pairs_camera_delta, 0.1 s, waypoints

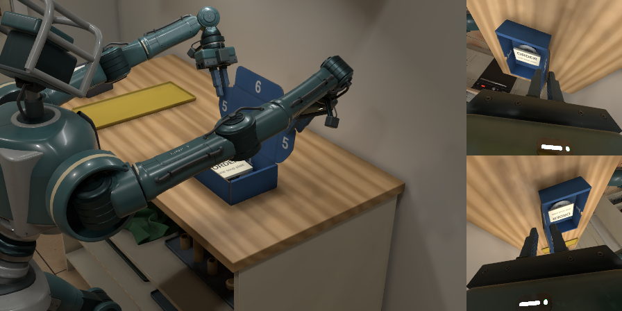R 152 -68 1682, -39 57 72, -80 18 -57, 26. L -29 -179 1899, 21 98 0, 81 -17 57, 13. Base. Camera 964, 0 -87 -50

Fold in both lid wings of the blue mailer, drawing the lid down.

R: position x=-6 y=+9 z=+10 rotation rx=+0.0 ry=+0.5 rz=+0.3 | L: position x=+0 y=+2 z=+1 rotation rx=-0.1 ry=+0.1 rz=-0.2 grip=-13 | base forward=+0 left=-1 turn_left=+0.0
